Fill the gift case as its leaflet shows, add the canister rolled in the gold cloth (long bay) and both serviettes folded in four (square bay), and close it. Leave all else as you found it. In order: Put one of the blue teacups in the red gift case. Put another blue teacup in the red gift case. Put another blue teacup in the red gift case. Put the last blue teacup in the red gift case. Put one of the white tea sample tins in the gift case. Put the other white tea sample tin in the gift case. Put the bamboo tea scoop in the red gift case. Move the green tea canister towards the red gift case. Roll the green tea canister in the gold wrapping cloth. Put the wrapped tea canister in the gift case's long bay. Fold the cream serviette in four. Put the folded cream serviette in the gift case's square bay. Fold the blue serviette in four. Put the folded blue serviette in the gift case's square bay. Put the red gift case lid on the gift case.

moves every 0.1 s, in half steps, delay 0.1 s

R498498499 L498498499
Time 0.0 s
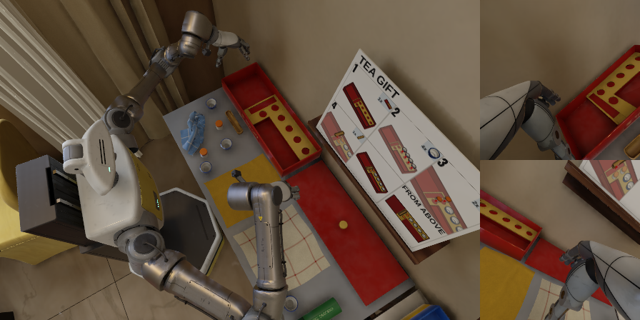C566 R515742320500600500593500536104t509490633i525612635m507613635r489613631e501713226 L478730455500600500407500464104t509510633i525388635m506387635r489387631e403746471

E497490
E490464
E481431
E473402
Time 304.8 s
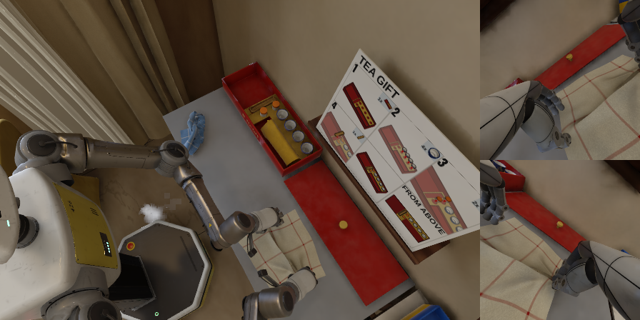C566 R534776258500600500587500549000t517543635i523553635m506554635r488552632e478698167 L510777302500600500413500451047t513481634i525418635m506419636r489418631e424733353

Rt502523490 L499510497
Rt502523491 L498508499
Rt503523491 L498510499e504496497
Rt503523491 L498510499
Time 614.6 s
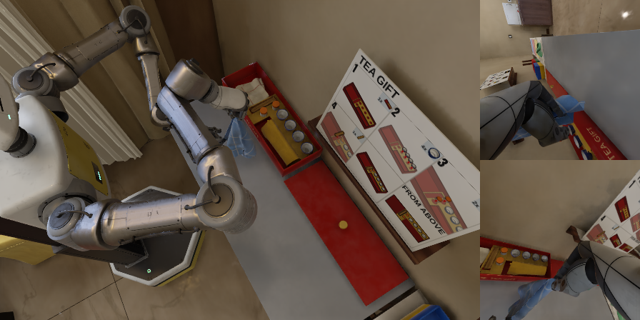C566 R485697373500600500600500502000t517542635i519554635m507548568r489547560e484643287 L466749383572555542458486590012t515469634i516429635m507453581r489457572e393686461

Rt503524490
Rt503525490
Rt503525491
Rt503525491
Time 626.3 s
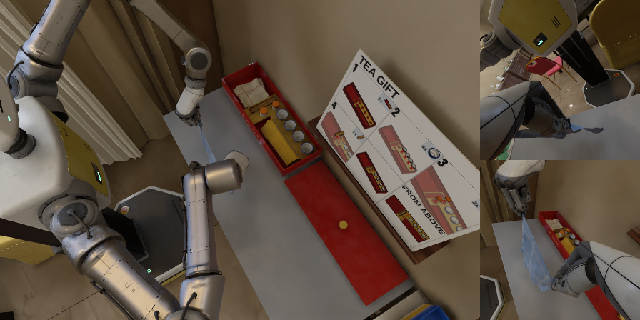C566 R478719332476597491545519587000t517541635i519554635m507548568r489547560e468654227 L450719382520598492563493577000t517457635i518443636m507451568r489453561e398619437

R519528511505514496500t503525490 L520530518t502478492e517550523
R519528511506512497500t503525490 L519528515501502498500t502478492e517552523
R521528512507510495500t503525490 L520526514t502478491e516550520
R523526513508510493500t503525490 L522526514500500496500t502479491
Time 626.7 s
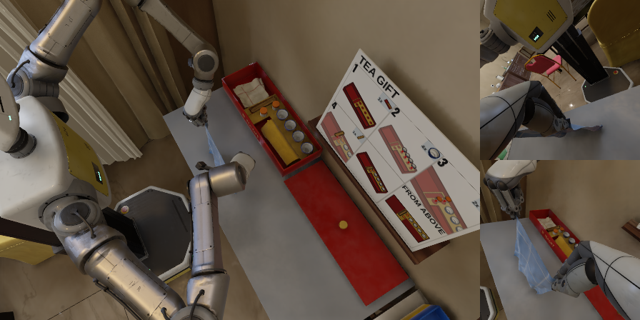C566 R483726335478597497553515584000t517541635i519554635m507548568r489547560e470659227 L455726385520598492564493576000t517456635i518442636m507451568r489453561e401629441

R523524513508508493500t503525490 L523526515t502479491
R523524513508508493500t503525491 L522524517502498497500t502478491
R524524514508508493500t503525490 L523524515t502478492
R524524514508508493500t503525490 L523524515t502478492
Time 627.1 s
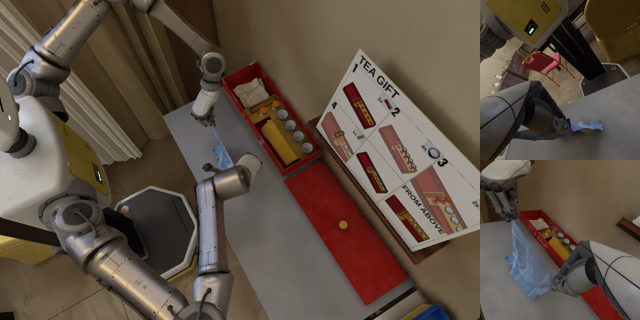C566 R488731338481598503558508581000t517541635i519554635m507548568r489547560e471663228 L460731388522597492563492577000t517457635i518443636m507451568r489453561e404633442

R524526514509508492500t503525490 L525524516502500497500t502478491
R522526514509506492500t503525490 L522524517t502479491
R522526514508504493500t503525490e508528507 L522526514503500495500t502479491
R523526513508504493500t503525490 L523526515504498493500t502478491
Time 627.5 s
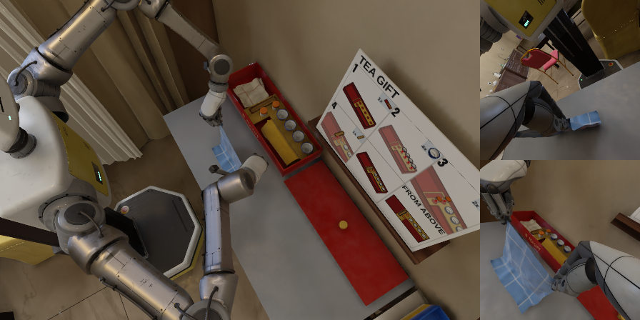C566 R494737341487599510562500578000t517541635i519554635m507548568r489547560e472670229 L466737391523597493563490577000t517457635i518443636m507451568r489453561e407639441

R523526513508502493500t503525490 L522526514503498495500t502478491e509540508
R522524514508502493500t503525490 L522524514503498495500t502478492
R522526514507502492500t503525490 L521526516503498495500t502478491
R523528513506504494500t503525490 L522528514504500493500t502478491
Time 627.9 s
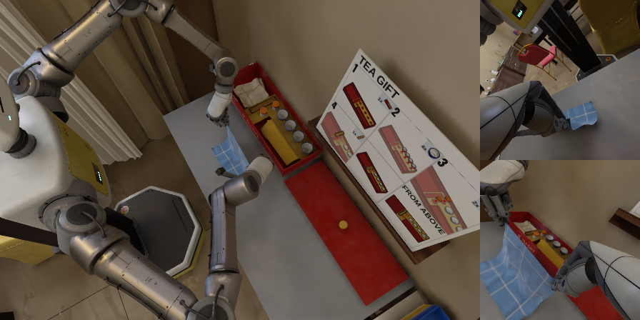C566 R500743344491598516563493577000t517541635i519554635m507548568r489547560e473676230 L472743394527596496562486577000t517457635i518443636m507451568r489453561e409645442

R521528512507504495500t503525490 L522528514504500493500t502478491
R520528514508502493500t503525490 L520526514503498495500t502478491
R520526514508500493500t503525490 L520526514501498494500t502478491
R523528513507500492500t503525490 L522526514502500492500t502478491
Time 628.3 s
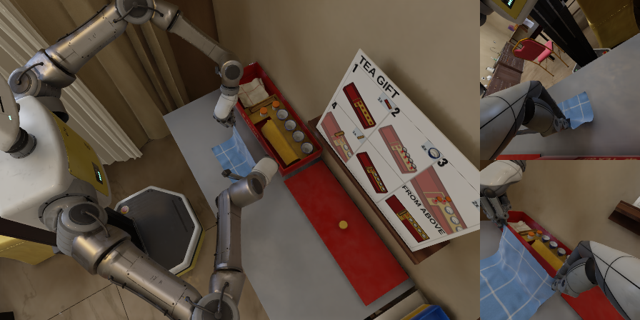C566 R505749347495598521564487575000t517541635i519554635m507548568r489547560e474684232 L477749397530595498561482577000t517457635i518443636m507451568r489453561e412651441

R522528514507500492500t503525490 L520528514504500493500t502478491
R520528514508500493500t503525490 L520528514504498493500t502478491
R521526512508500493500t503525490 L520526514504498493500t502478491
R519526511507502492500t503525490 L518526513503498495500t502478491
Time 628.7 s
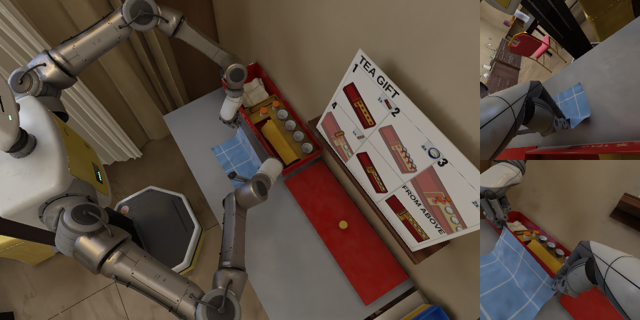C566 R511755350500597526563480575000t517541635i519554635m507548568r489547560e473692234 L483755400535594500559478577000t517457635i518443636m507451568r489453561e413657440

R515522511506502494500t503525490 L516522512503498495500t502478491
R509516508t503525490 L510516510t502478491
R504506505t503525490 L503506504502500497500t502478491
R500500500501500498500t503525490 Lt502478491
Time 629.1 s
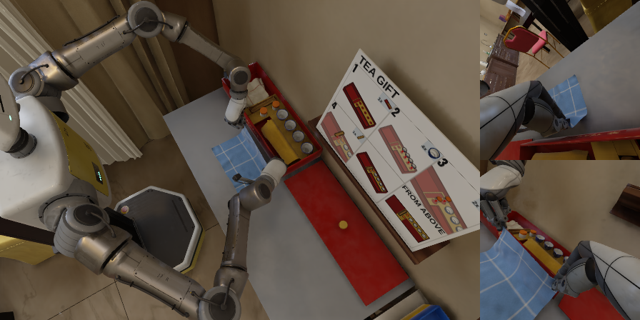C566 R515761352503595530563475573000t517541635i519554635m507548568r489547560e473700236 L487761403537593502558475578000t517457635i518443636m507451568r489453561e415662439

Rt503525490 Lt502478491
Rt503525490 Lt502478491
Rt503525490 Lt502478491
Rt503525490 Lt502478491
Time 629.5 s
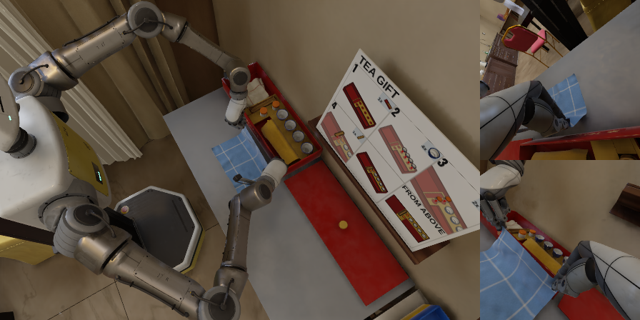C566 R515761352504595530563475573000t517541635i519554635m507548568r489547560e472700236 L487761403538592503558474577000t517457635i518443636m507451568r489453561e415661439

Rt503525490 L496498503t502478491
Rt503525490 Lt502478491
Rt503525490 Lt502478491
Rt503525490 L497498501t502478491
R496498503t503525490 Lt502478491
R495496504t503525490 Lt502478491
Rt503525490 Lt502478491
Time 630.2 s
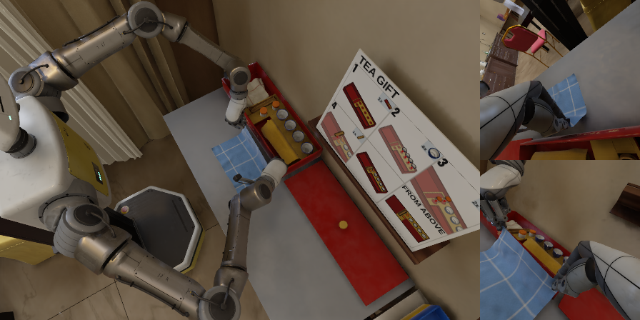C566 R515761353504595530563475573000t517541635i519554635m507548568r489547560e472700236 L487761403538592503558474577000t517457635i518443636m507451568r489453561e415661439

Rt503525490 Lt502478491
R497498501t503525490 Lt502478491
Rt503525490 Lt502478491
R494500499501500498500t503525490 L494498499t502478491
R489502496504500497500t503525490 L487502495t502478491
R479504493505500496500t503525490 L479504493501500498500t502478491
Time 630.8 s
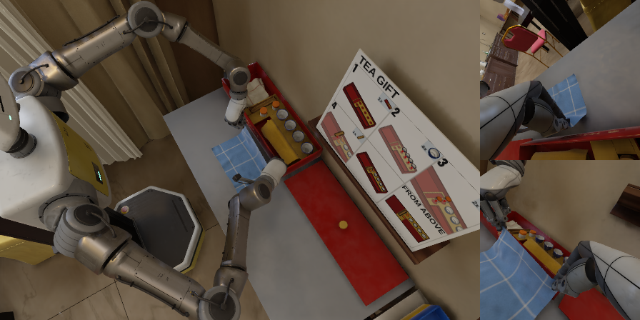C566 R514761352504595531563473573000t517541635i519554635m507548568r489547560e471702235 L486761402538592503558474577000t517457635i518443636m507451568r489453561e415661439

R470506488507500495500t503525490 L469506490t502478491
R467512486508500493500t503525490 L465508489502498497500t502478491
R466514488508500493500t503525490 L466512488t502478491
R467516489508500493500t503525490 L467514489502500497500t502478491
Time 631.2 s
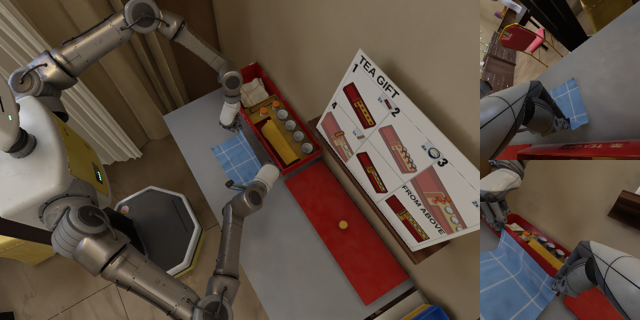C566 R509763350508593535562468572000t517541635i519554635m507548568r489547560e467707231 L481763400540591504557472578000t517457635i518443636m507451568r489453561e413659441

R467516489508500493500t503525490 L466516490504500493500t502478491
R467518489508500493500t503525490e468538484 L465516489504498493500t502478491
R466518490506500494500t503525490e467538486 L466516488504498493500t502478491
R468518491506498494500t503525490e461544487 L467518489504498493500t502478491
